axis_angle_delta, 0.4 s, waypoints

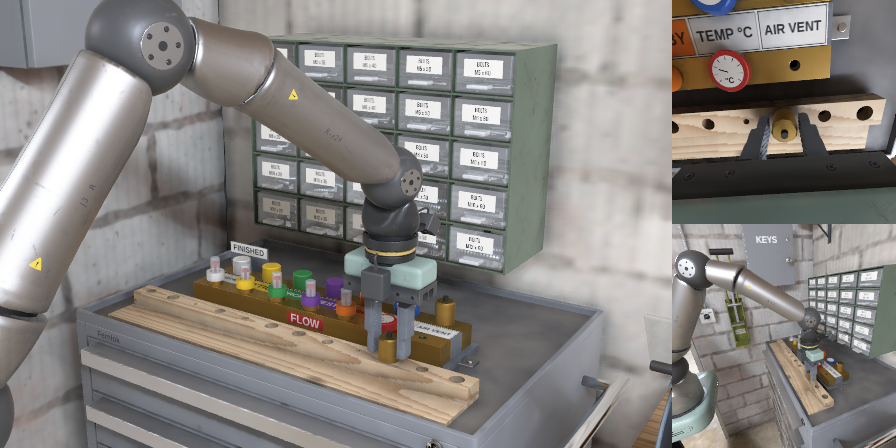R 543 -173 39, 1 0 -100, -2 -100 0, 33. Camera -329 -656 493, 81 52 -28, 54 -84 0

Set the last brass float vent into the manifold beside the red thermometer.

position: 0.0 0.0 0.0; rotation: 0.15 0.70 -0.70 0.7; gripper: 2.5
